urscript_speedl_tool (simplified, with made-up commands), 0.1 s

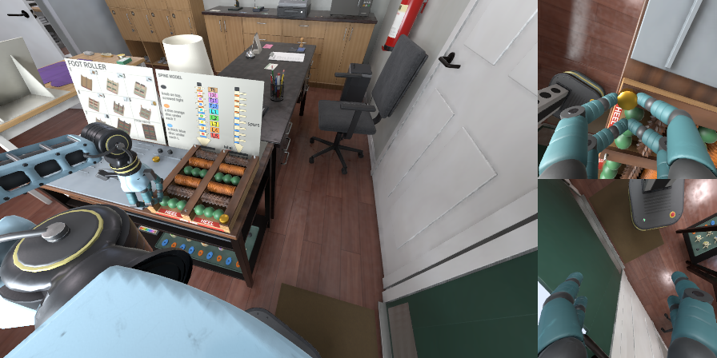R 397 286 -22, 0 100 0, -74 0 67, 112, tips 19 -66 131, 19 66 131, -19 66 131, -19 -66 131. L -352 479 338, 0 100 0, -4 0 100, 19, tips 19 18 131, 19 -18 131, -19 -4 126, -19 6 126. Base. Head 33 49. Camera 549, 0 75 66, 100 0 0

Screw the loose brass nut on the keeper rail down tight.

right: speedl(in_tool([0.000, 0.000, 0.000, 0.00, 0.00, 0.00]), a=5)
right: rq_move(0)
right: set_thumb([0.000, 0.000, 0.000])
right: set_index([0.000, 0.000, 0.000])
right: set_middle([0.000, 0.000, 0.000])
right: set_ring([0.000, 0.000, 0.000])
left: speedl(in_tool([0.003, -0.036, 0.000, 0.00, -0.01, 2.02]), a=5)
left: rq_move(246)
left: set_thumb([0.000, 0.000, 0.000])
left: set_index([0.000, 0.000, 0.000])
left: set_middle([0.000, 0.000, 0.000])
left: set_ring([0.000, 0.000, 0.000])
set_base([0.000, 0.000, 0.00])
set_head([0.00, 0.00])
